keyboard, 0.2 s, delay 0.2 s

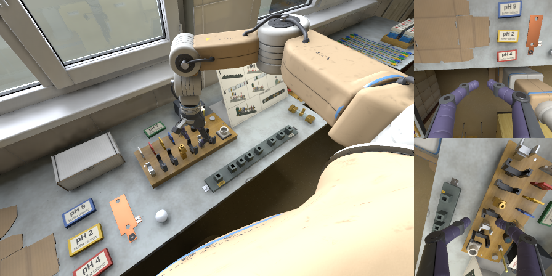R -46 503 394, 0 100 0, -83 1 56, 46, tips 0 -32 146, 0 31 147. L -417 403 -56, 1 100 -1, 82 0 58, 14, tips 0 16 146, 0 -15 147. Base. Head -35 51. Camera 651, 0 78 62, 100 0 0

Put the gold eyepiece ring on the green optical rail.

R> a17 f29 e6 L> a1
